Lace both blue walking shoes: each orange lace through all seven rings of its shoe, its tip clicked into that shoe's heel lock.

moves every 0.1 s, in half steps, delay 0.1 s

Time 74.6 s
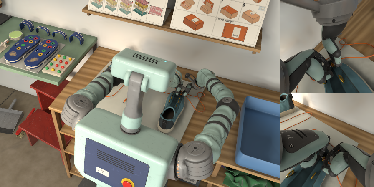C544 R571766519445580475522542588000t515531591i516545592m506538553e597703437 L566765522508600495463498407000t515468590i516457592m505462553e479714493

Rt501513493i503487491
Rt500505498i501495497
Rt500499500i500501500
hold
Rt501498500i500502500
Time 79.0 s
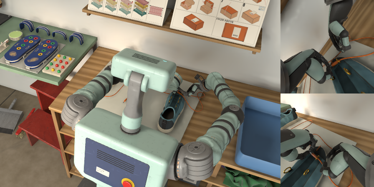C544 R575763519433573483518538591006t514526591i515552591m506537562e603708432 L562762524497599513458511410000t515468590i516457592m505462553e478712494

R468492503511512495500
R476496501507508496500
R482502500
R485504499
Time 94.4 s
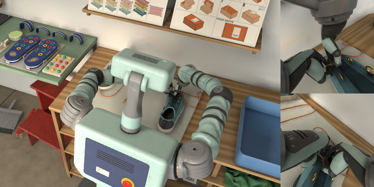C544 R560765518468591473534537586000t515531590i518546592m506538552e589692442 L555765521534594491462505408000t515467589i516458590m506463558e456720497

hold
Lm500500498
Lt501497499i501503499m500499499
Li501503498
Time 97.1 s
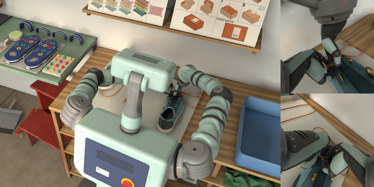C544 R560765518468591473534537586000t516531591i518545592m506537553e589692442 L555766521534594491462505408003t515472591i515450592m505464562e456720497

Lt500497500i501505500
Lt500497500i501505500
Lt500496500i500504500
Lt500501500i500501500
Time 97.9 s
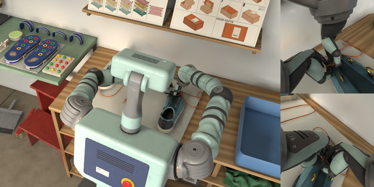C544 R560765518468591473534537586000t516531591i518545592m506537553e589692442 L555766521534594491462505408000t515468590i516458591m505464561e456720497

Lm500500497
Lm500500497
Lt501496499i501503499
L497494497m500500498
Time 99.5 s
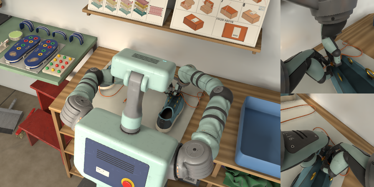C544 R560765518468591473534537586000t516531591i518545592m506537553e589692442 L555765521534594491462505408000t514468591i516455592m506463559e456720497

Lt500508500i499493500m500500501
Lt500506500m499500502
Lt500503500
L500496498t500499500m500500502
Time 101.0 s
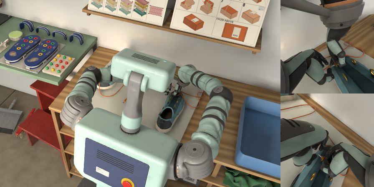C544 R560765518469591473534537586000t516531591i518545592m506537553e589692442 L553763521534594491462505408005t514473591i515448592m505463562e454718498

hold
hold
L500498498
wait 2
L500496498502500502500
L503496495514502509500
R499498496 L506496492526502517500
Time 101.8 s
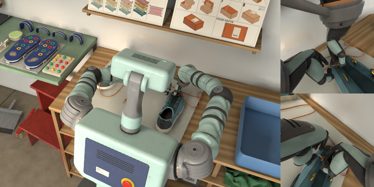C544 R560765518469591473534537586000t516531591i518545592m506537553e589692442 L552763522532594493462507408005t514473591i515448592m505463562e454718498

L508496490529502518500
L508498490526504517500
L506500492517502511500
L503502495
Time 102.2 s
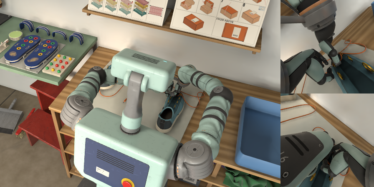C544 R560765518468591473534537586000t516531591i518545592m506537553e589692442 L554763521521597512458520412005t514473591i515448592m505463562e459718497

L502500498
hold
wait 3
Lt501496500i501506500
hold
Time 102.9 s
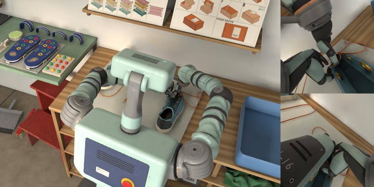C544 R560765518468591473534537586000t516531591i518545592m506537553e589692442 L554764521520597513458520412005t514473591i515448592m505463562e461719497

Lt500496500i501506500
Lt500497499i501506499
Lt500497499
Lt500497500
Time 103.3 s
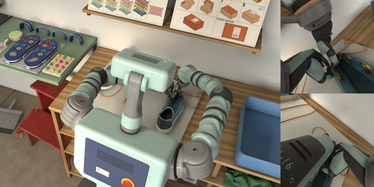C544 R560765518469591473534537586000t516531591i518545592m506537553e589692442 L554764521520597513458520412000t515469591i516455592m505463562e461719497

Lt500501500i499500500
Lt500499498i500503498m500500499
Lt500498498i500504498m500500497
Lt500497499i501504498
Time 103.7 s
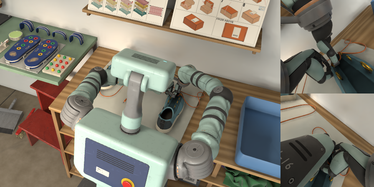C544 R560765518469591473534537586000t516531591i518545592m506537553e589692442 L554764521520597513458520412000t515468590i516456592m505463562e461718497

Lt501496498m500500497
Li501504498m500500497
Lt500497499
Li500503498m500500497
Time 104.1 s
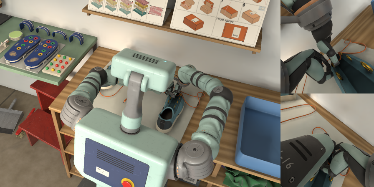C544 R560765518469591473534537586000t516531591i518545592m506537553e589692442 L554764521520597513458520412000t515468590i516457592m505463558e461718497

hold
Lm500500498
hold
Lt501496498i501504498
Lt501494497i501506496
Rt502507496i499494496 Lt501493497i502507496m500499499
Rt501503499i500498499 Lt501493496m500499498
Rt500499500i501500500
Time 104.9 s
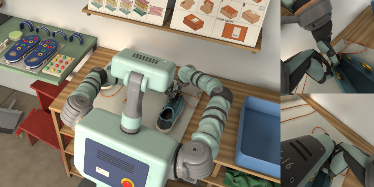C544 R560765518469591473534537586000t516531591i517545592m506537553e589692442 L554764521520597513458520412000t515468590i516457592m505463555e461718497

Ri501501500
Rt500498500i500502500
Rt500497500i500503500
Rt500495500i500506500m500500501
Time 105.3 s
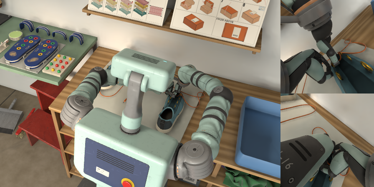C544 R560765518468591473534537586000t516529591i518546592m506537553e589692442 L554764521520597513458520412000t515468590i516457592m505462553e461719497

Rt499496500i499505500m500499505
Rt499499500m500499506
Ri498501500m499499506
Rm499500505
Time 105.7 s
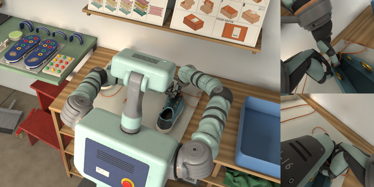C544 R560765518468591473534537586006t516525591i517552592m506536557e589692442 L554764521520597513458520412000t515468590i516457592m505462553e461719497

Ri498500499
hold
Rt499500500 L498496498
Rm500500501 L496496499
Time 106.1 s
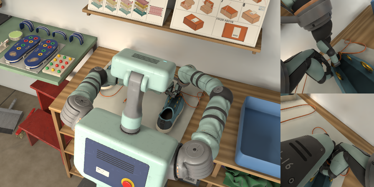C544 R560765518468591473534537586005t515526591i515552592m505536562e589692442 L554764521520597513458520412000t515468590i516457592m505462553e461719497

R501496496 L494496499e496492501
R503496495 L492496500
R505494495500500498500 L490494500500500498500
R505494495499500496500 L488496503
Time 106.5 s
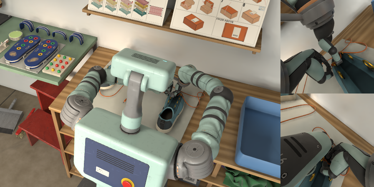C544 R560765518468591473534537586005t515526591i515552591m505536562e589692442 L553763521520597513458520412000t515468590i516457592m505462553e459717497

R507490496497500497500 L488496503499500496500
R512488497497500497500 L490496502499500494500
R513486495499500496500 L492496502
R513486495499500496500 L494496499500500498500
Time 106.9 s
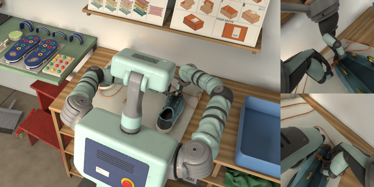C544 R562764517471591471535538586005t514526591i515552591m505536562e589691442 L551763522523597512458521411000t515468590i516457592m505462553e456718498

R509488496 L498496498498500498500
R505492497500500498500 L500496498
hold
hold
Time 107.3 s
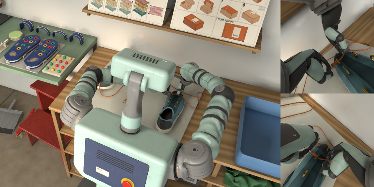C544 R564762517473592471536538585005t514526591i515552591m505536562e590690441 L550763522524597511459520411000t515468590i516457592m505462553e455718498

hold
R484494502505504511500
R471494507509506523500
R471496507511504522500
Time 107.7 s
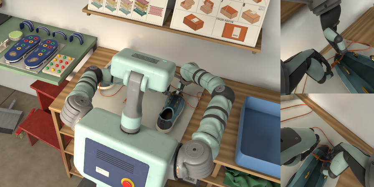C544 R562761518467591473535538585005t514526591i515552591m505536562e590690441 L550763522524597511459520411000t515468590i516457592m505462553e455718498

R473500506508504519500
R480504502505502511500
R485508497
R488510494
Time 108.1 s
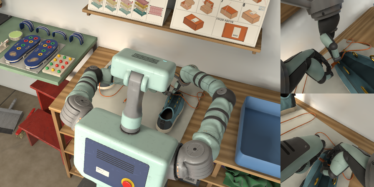C544 R556762520457588479533537587005t514526591i515552591m505536562e592693440 L550763522524597511459520411000t515468590i516457592m505462553e455718498

R491508496
R493504497
R497498497
hold
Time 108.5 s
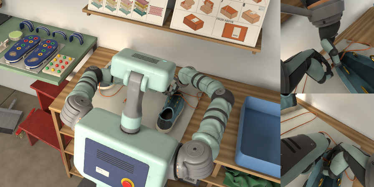C544 R555765519457588479533537587005t514526591i515552591m505536562e591694441 L550763522524597511459520411000t515468590i516457592m505462553e455718498

Rt500503499i500497500
Rt500505499i500495500
Rt500505500
Ri500495500
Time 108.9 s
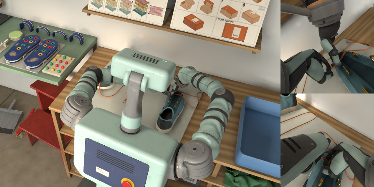C544 R555764519457588479533537587001t514529590i515549592m505536562e591694441 L550763522524597511459520411000t515468590i516457592m505462553e455718498

Rt500502500i501495500
Rt500498500i500499500
Rt501501498i501498498m500500499
Rt501503498i501497497m500500498
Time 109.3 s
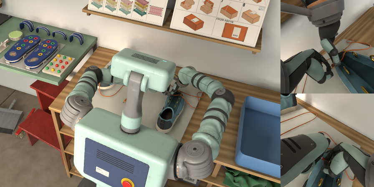C544 R555764519457588479533537587000t514530591i516547592m505536562e591694441 L550763522524597511459520411000t515468590i516457592m505462553e455718498

Ri501496498m500500497
Rt500504498i500496498
Rt500505498i500495498m500500497
hold
Rt501506498i501494497m500500497
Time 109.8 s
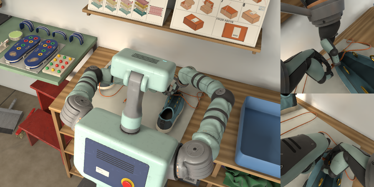C544 R555764519457588479533537587000t515531590i516546591m505536559e591694441 L550763522524597511459520411000t515468590i516457592m505462553e455718498

Rt501507497i502493496 Lt500494497i501506496
Rt501508497i502492496 Lt500498499i500502499
Rt501508496i501492495m500501499 Lt500501500i500499500
Rt501509495i500491494 Lt500502500
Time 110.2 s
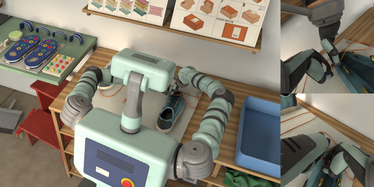C544 R555764519457588479533537587000t515531590i518546592m505536556e591694441 L550763522524597511459520411000t515468590i516457592m505462553e455718498

Ri500490493 Lt500502500i500498500
Rt501510495 Lt500504500i499493500m500500502
Lt500505500i499491500m500501505
Rt501511494i500489493 Lt500503500i499493500m500500505
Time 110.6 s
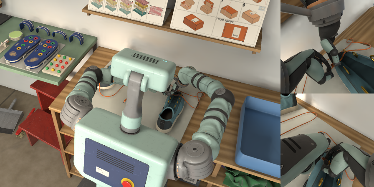C544 R555764519457588479533537587000t515531590i518546592m505537556e591694441 L550763522524597511459520411000t515471590i516454592m505462553e455718498

Lm500500505
Rt502512493i500488492m500500499 Lm500500504
L498496498m500500502
Rt503513492i503487490 L496492499m500500502
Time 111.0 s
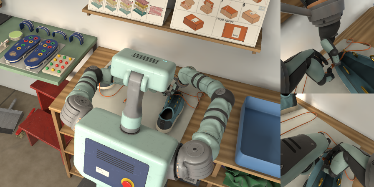C544 R555764519457588479533537587000t514532590i516546592m505537555e591694441 L550763522524597511459520411006t515474590i515447592m505463560e455718498

L491486498
R495496497t502514492i503486490m500500499 L484482500
R491496498 L476480501
R484496500t502515491i504485490m500501499 L468482503m500501501
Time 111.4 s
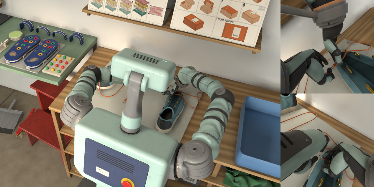C544 R554764519457588479533537587000t515532590i516546592m505537554e591694441 L548761523524596511459520411006t515474590i515447592m505463561e453716498

R476496501 L462484504
R475496499 L462486504
R481494496 L466488504
R483494496 L471490500
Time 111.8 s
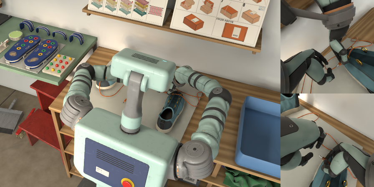C544 R550764520457588479533537587000t515532590i516546592m505538553e588694442 L541758524524596511459520411006t515474590i515447592m505464562e445714499

R483496496 L473492500
R483496496 L472494502e473488500
R481492498502502502500 L470492503500500498500
R481478498508502510500e503490497 L476484503488500494500
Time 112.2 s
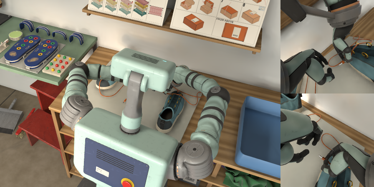C544 R546764520457588479533537587000t515532590i516546592m505538553e586693443 L534757525524596511459520411006t515474590i515447592m505464562e439712498

R483460496512502518500 L484478500480500492500
R483444496518504525500 L487474499475500491500
R479434497521504528500 L489474498473500490500
R479422497521504530500 L492476500477500491500
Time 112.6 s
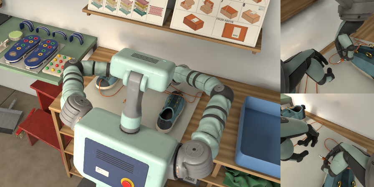C544 R541756520446583488531533589000t515532590i516546592m505538553e590689441 L530753525529596499460511409006t515474590i515447592m505464562e433708498

R479414497522504532500 L492480500482500492500
R483404496519504531500 L494486499489500496500
R487396495517504529500
R492394494516504527500e523474476 L501496496
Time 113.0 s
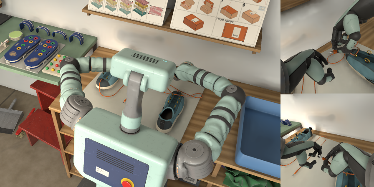C544 R536737521429570502527525593000t515532590i516546592m505538553e598684435 L528750525535593485460500408006t515474590i515447592m505464562e430705497

R500392490514506526500
R506392488514506524500
R510394488515504523500
R515394486515502523500t502515491i504485488m500500499
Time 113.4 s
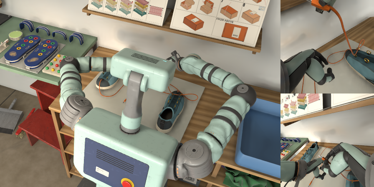C544 R536714520417555513527519594000t515532590i516546592m505538553e604677429 L528750525534593485460500408006t515474590i515447592m505464562e430705497

R521396485515500523500
R527398482515498521500
R532398478515496521500
R535400474515496519500
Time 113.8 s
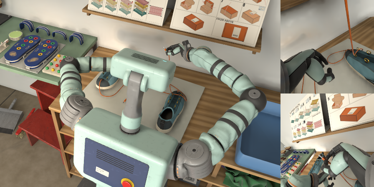C544 R540690517410538519525512596000t515532590i516546592m505538553e610676422 L528750525534593485460500408006t515474590i515447592m505464562e430705497

R539404471514496517500
R544408468512498516500e521506475
R549410464509500512500e520496469
R554412459508504508500e520490463
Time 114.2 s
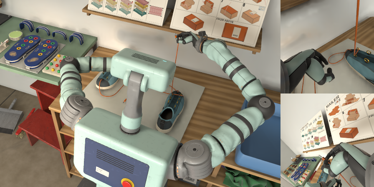C544 R549669511405524520522505597000t515532590i516546592m505538552e616677415 L528750525534593485460500408006t515474590i515447592m505464562e430705497

R560418456508508506500e519486459
R562422455510510506500e519486455
R564422455511512504500e516484453
R565426453513514503500e516488451
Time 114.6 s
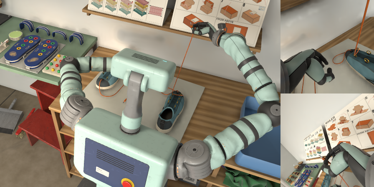C544 R562651503405518527527500596000t515532590i516546592m505538552e620673404 L528749525534593485460500408006t515474590i515447592m505464562e430705497

R565426453513514503500e513488450
R563426453513514503500
R561426453511512504500
R556436459509510504500
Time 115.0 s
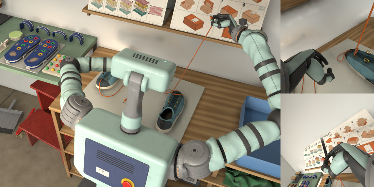C544 R577634493408512538538492592000t515531590i516546592m505538552e623670393 L528749525534593485460500408006t515474590i515447592m505464562e430705497

R546446467507508503500
R532460477504506501500
R517474486
R506486492
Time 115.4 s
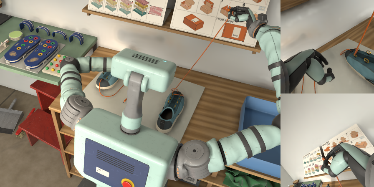C544 R588623486411509545544488589000t515531590i516546592m505538552e624668387 L529750525534593485460500408006t515474590i515447592m505464562e430705497

hold
R500496498
hold
hold
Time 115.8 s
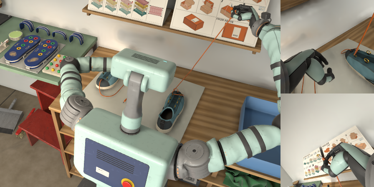C544 R589621485411508545544488589000t515531590i516546592m505538552e624668387 L529750525534593485460500408006t515474590i515447592m505464562e430705497

hold
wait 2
R496498499
hold
hold
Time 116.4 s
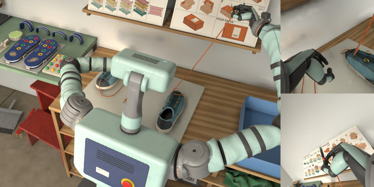C544 R589622485411508545544488589000t515531590i516545592m505538552e624668387 L529750525534593485460500408006t515474590i515447592m505464562e430705497

hold
R497496497
hold
hold
